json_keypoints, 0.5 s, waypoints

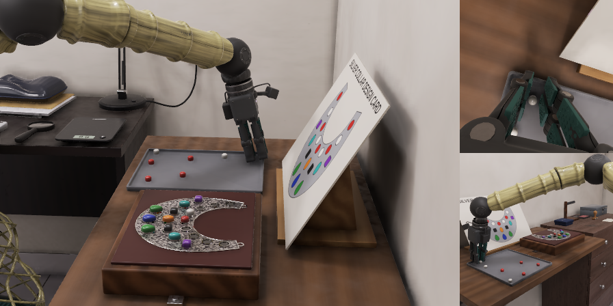R 873 67 871, 25 4 -97, 17 -98 1, 21. Base. Camera 1123 -1292 1380, -21 91 -35, 97 23 1
{"arm": {"points": [842.9, 62.5, 987.3, 869.2, 87.0, 871.0, 876.3, 46.6, 871.3]}, "base": [0.0, 0.0, 0.000]}

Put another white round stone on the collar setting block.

{"arm": {"points": [843.2, 62.4, 990.4, 870.6, 80.5, 874.1, 875.4, 52.9, 874.3]}}
